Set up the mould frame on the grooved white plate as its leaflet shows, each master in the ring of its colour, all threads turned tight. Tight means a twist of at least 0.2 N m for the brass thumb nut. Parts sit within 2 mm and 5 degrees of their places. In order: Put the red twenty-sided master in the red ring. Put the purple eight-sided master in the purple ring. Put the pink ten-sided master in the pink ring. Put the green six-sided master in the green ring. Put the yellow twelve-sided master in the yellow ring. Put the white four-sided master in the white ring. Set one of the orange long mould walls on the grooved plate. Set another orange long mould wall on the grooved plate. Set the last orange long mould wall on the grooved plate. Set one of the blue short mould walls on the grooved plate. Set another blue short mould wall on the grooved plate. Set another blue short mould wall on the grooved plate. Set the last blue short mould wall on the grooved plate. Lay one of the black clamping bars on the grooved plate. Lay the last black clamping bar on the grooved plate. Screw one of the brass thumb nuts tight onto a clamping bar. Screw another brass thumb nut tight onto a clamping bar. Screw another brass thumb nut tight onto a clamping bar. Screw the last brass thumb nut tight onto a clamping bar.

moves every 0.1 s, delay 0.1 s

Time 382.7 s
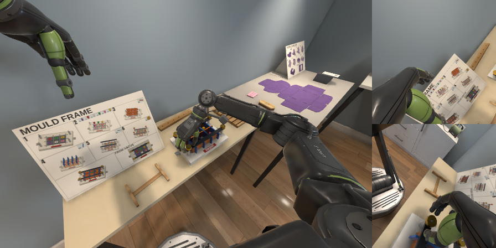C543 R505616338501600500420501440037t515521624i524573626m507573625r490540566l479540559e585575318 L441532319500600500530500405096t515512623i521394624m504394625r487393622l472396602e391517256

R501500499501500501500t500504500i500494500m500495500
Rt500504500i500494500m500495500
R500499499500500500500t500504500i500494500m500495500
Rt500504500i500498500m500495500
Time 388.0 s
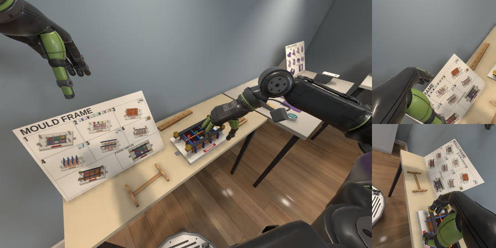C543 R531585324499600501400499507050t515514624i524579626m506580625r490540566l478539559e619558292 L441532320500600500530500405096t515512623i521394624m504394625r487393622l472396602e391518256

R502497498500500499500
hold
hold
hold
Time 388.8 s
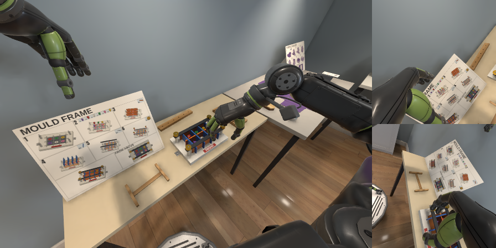C543 R533583323500600500400500507050t515514624i524579626m506580625r490540566l478539559e620558290 L441533320500600500530500405096t515512623i521394624m504394625r487393622l472396602e391518256

hold
hold
hold
hold
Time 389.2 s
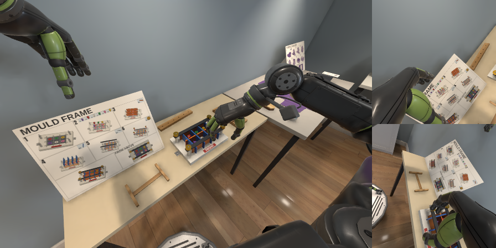C543 R533583323500600500400500507050t515514624i524579626m506580625r490540566l478539559e620558290 L441533320500600500530500405096t515512623i521394624m504394625r487393622l472396602e391518256

done
